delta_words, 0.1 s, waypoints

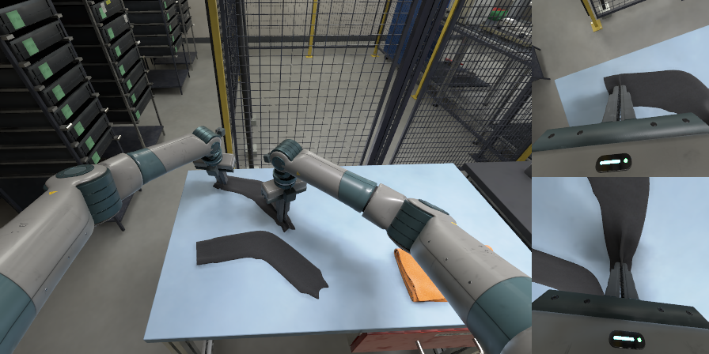R 54 680 528, 0 100 1, 91 0 41, 4. L -161 677 698, 5 94 34, 99 0 -14, 4. Base. Camera 1545, 0 69 73, 100 0 0

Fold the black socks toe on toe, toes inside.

R right 1 down 3 near 1 tipaway 0 close 3 L right 4 down 4 near 1 tipnear 1 close 3 B500501500
